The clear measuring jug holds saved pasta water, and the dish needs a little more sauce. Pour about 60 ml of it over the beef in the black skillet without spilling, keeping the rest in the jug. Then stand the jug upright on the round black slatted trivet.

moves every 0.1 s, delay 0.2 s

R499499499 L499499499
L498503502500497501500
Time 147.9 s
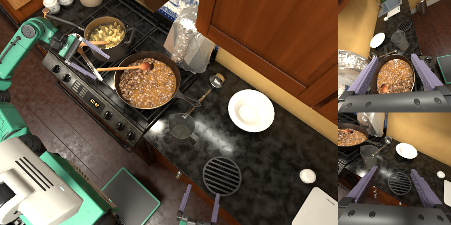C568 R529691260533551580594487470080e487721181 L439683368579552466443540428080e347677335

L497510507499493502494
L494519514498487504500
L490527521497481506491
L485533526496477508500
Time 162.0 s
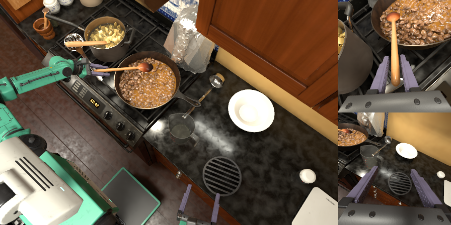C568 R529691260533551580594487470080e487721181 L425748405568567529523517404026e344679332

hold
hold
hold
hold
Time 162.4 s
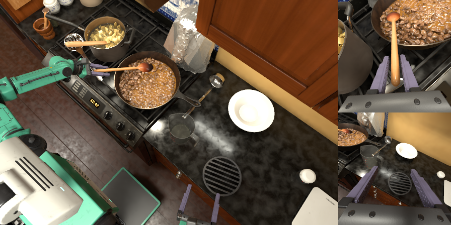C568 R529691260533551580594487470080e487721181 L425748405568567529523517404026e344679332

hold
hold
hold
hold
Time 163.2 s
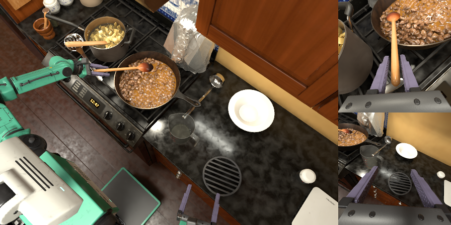C568 R529691260533551580594487470080e487721181 L425748405568567529523517404026e344679332

hold
hold
hold
hold
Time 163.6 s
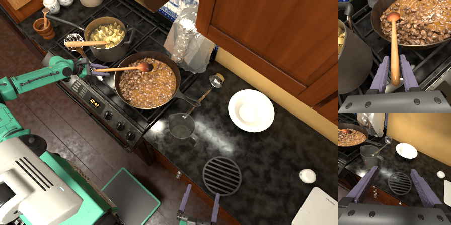C568 R529691260533551580594487470080e487721181 L425748405568567529523517404026e344679332

R504506507500501501500
R510513517499503502500
R516522528498506503500
R519530537497508504500
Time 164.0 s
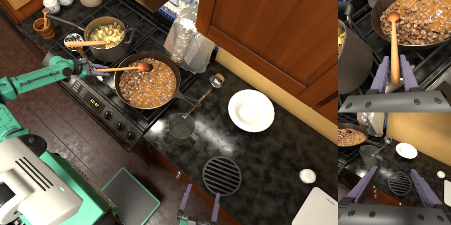C568 R531693262533551579594488469080e488721181 L425748405568567529523517404026e344679332

R517536543496510505500
R512539544496511505481
R505538541497511505500
R498536537497510505500
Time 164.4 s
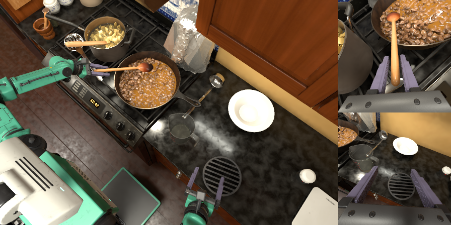C568 R538707279538558572590493458080e498712181 L425748405568568529523517404026e344678332

R493534531497509505479e535466518 L499499498
R490532523497509505500e523493526
R487530520497509504500e511522534
R483531521497508504500e505531537
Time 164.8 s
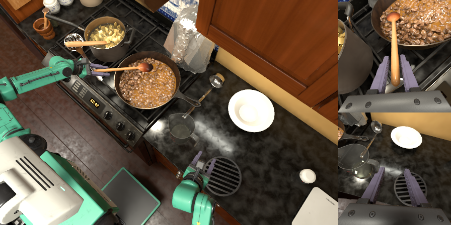C568 R538723295544565562583497445040e512702189 L425748405568568529523517404026e344678332

R479534520497508504500
R478531515498507504500
R484524508499504502500
R491516502
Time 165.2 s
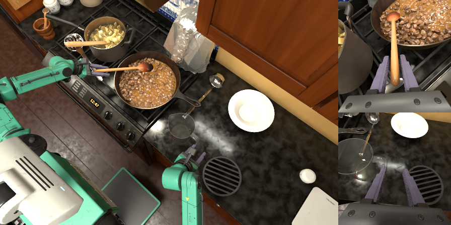C568 R530737304546571553576499435040e512715204 L425748405568568529523517404026e344678332

hold
R500501498500500501500
hold
hold
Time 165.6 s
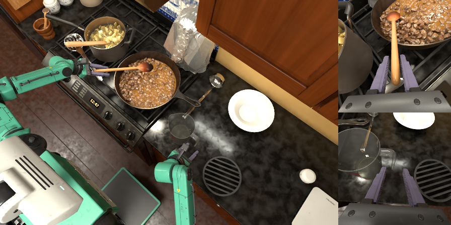C568 R527743306547572552574500433040e511718205 L425748405568567529523517404026e344678332

hold
hold
R499498497
hold
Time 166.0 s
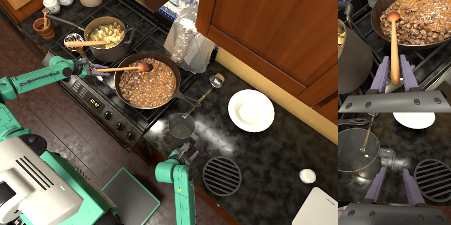C568 R527743306546572552574500433040e511718205 L425748405568567529523517404026e344678332

hold
hold
hold
hold
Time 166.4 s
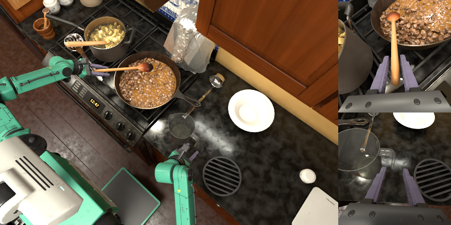C568 R527743305546572552574500433040e511717205 L425748405568567529523517404026e344678332

hold
hold
hold
hold
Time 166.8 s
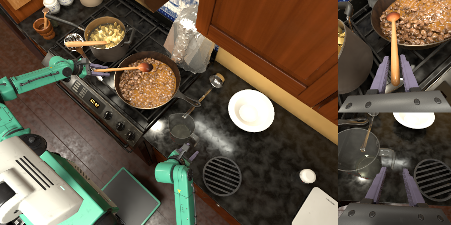C568 R527743305546572552574500433040e511717205 L425748405568567529523517404026e344678332

hold
hold
hold
hold
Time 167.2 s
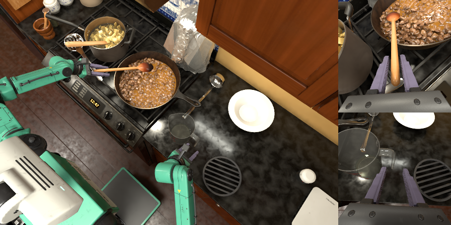C568 R527743305546572552574500433040e511717205 L425748405568567529523517404026e344678332

hold
R503504504
R507510509500501500500
R511516514
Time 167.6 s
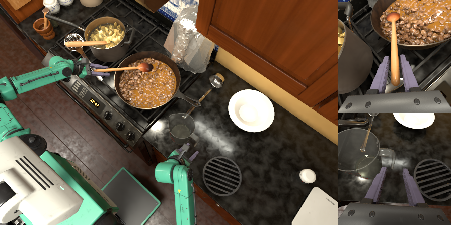C568 R527743306546572552574500433040e511718205 L425748405568567529523517404026e344678332

R514520518
R514522517
R513520514
R510515510
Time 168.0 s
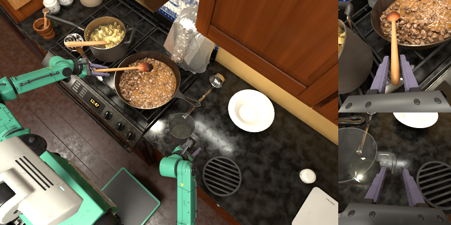C568 R533751313547572551574500432040e509722211 L425748405568568529523517404026e344678332

R507509506
R503504502
hold
hold
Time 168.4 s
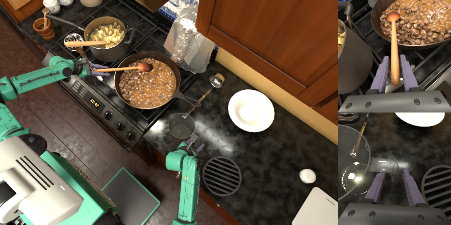C568 R537757317547572551574500432040e508723214 L425748405568567529523517404026e344678332

R500499499500500500460
hold
hold
hold
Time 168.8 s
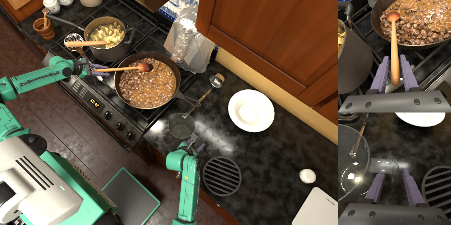C568 R537757317547572551574500432017e508723214 L425748405568567529523517404026e344678332

hold
hold
hold
R500489499500500499500
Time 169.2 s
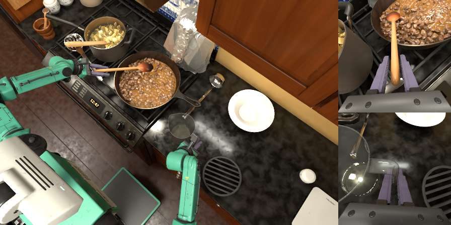C568 R536757317546572552574501432010e508723214 L425748405568567529523517404026e344678332

R500476500
R501460503501499501500
R499449505502499502500
R500444508499498498500
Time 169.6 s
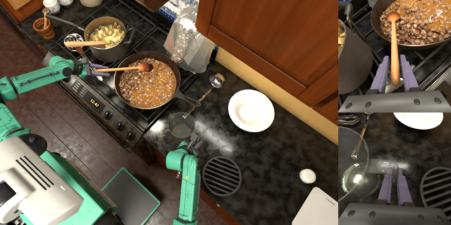C568 R537751318547572551574499433010e510721216 L425748405568568528523517404026e344678332

R502445512495496494500
R503450517493495490500e514477537
R502456520492494488500e515468535
R501462522491494487500e513463532
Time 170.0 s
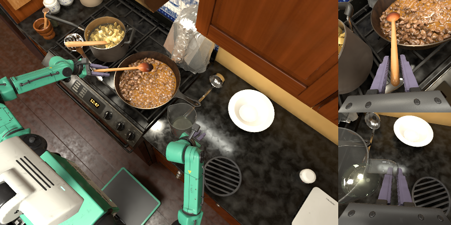C568 R538728322549572549577491436010e516713229 L425748405568567529523517404026e344678332

R500466522492493487500e508463531
R498471524493493487500e503466530
R496476527493493487500e499468529
R495480531493492487500e495469529
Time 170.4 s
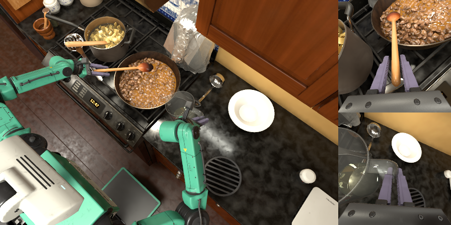C568 R538713333560568543577465447010e520698243 L425748405568568529523517404026e344678332

R493482534493491487500e491470529
R490485536493491486500e486468531
R487488539494491486500e482468530 Le501502500
R485491541495490487500e477471531
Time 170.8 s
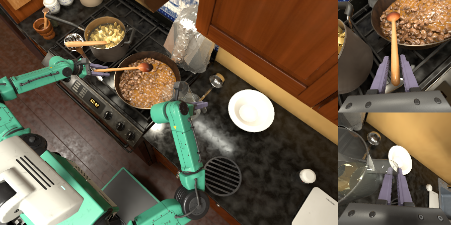C568 R536706347569559541572443462010e516684256 L425748405568567529523517404026e344678332

R484493541496489489500e474476529
R485495536497490491500e474482524
R487496529498492492500e475488521
R490498521499494495500e479491516
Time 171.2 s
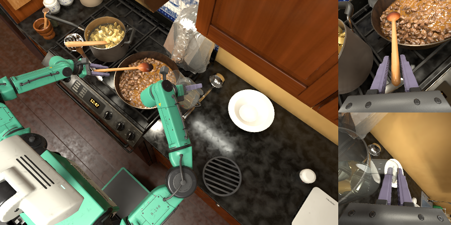C568 R530703366574548546563426476010e506673269 L425748405568567529523517404026e344678332

R492499514500495497500
R495499506
hold
hold
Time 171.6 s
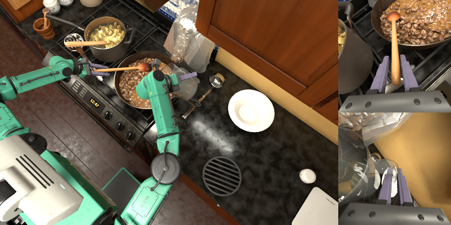C568 R527702375575543551558420483010e499670273 L425748405568567529523517404026e344678332

hold
hold
hold
R499498498
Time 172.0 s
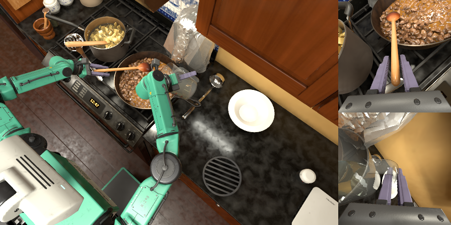C568 R527702375574543551558421483010e500671273 L425748405568568529523517404026e344678332

hold
hold
hold
hold
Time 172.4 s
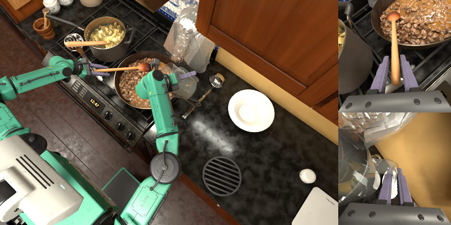C568 R527702375574543551558421483010e499671273 L425748405568567529523517404026e344678332

hold
hold
hold
R497497498499500497500
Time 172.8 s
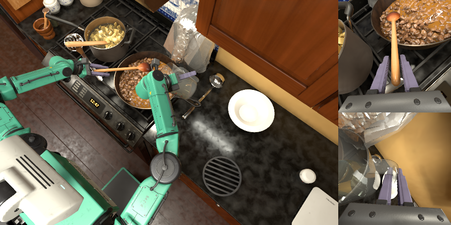C568 R527702375574543551558421483010e499671273 L425748405568567528523517404026e344678332

R494496499498500494500e488495508
R491496499498500492500e486493508
R490497500498500492500
R491498500498500492500
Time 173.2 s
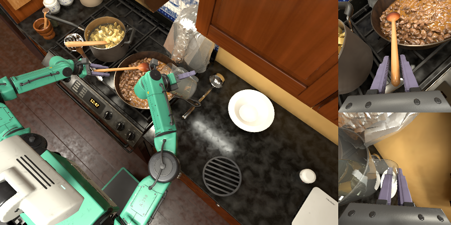C568 R525702375577539550553417484010e496669275 L425748405568568529523517404026e344678332

R493498499497500493500
R493498499498500494500
R493498499499500495500
R495499498499500495500
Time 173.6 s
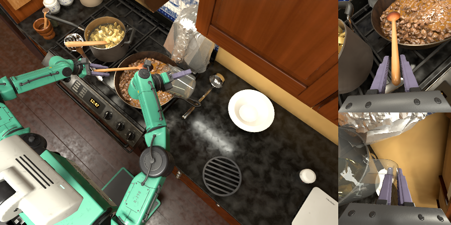C568 R522702376581532549542410488010e491669278 L425748405568567529523517404026e344678332

R495499498499500496500
hold
R498498498500500499500
hold
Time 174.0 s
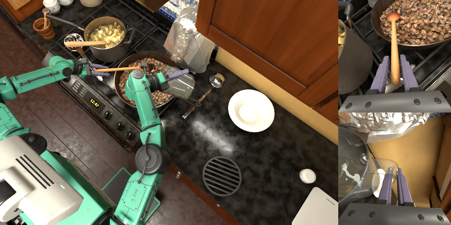C568 R519702377583527548536407490010e489670279 L425748405568567528523517404026e344678332

hold
hold
hold
hold
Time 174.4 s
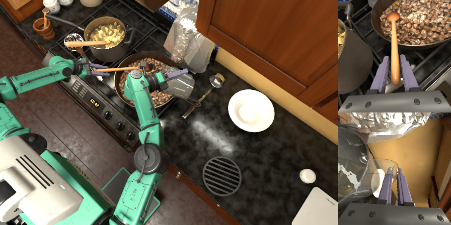C568 R519702377584527548535407490010e489670279 L425748405568567529523517404026e344678332

hold
hold
hold
hold
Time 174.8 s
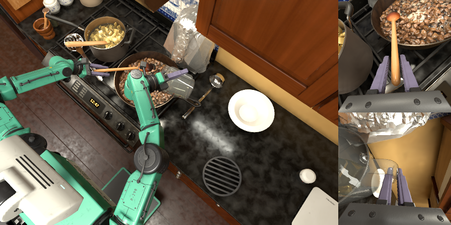C568 R519702377584527548535407490010e489670279 L425748405568567529523517404026e344678332

hold
hold
hold
hold
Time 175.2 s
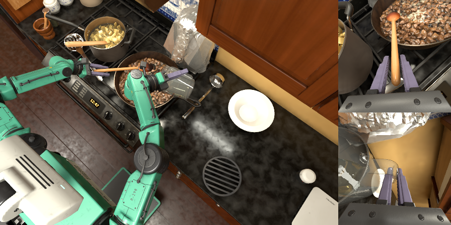C568 R519702377584527548535407490010e489670279 L425748405568567529523517404026e344678332

hold
R504498497501500503500
R508498495502500507500
R510498494503500510500
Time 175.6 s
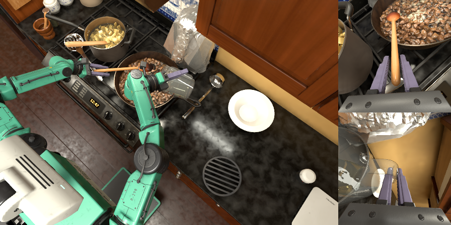C568 R519702377583527548536407490010e489670279 L425748405568567529523517404026e344678332

R511498494503500511500
R509498495503500509500
R506499496502500506500
hold
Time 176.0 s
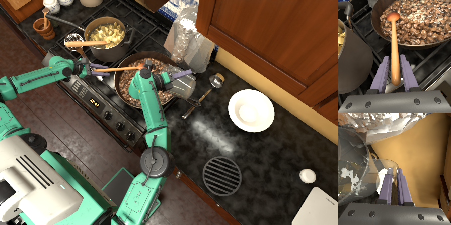C568 R524702376579537549549414486010e495669276 L425748405568567528523517404026e344678332

hold
hold
hold
hold
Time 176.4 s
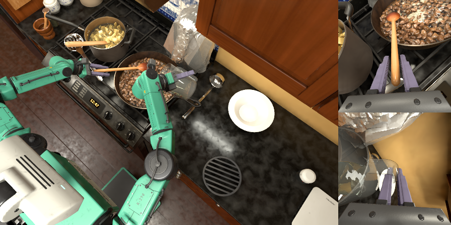C568 R525702375577539550552416485010e496669275 L425748405568567528523517404026e344678332

hold
R501498497
R501498497
hold
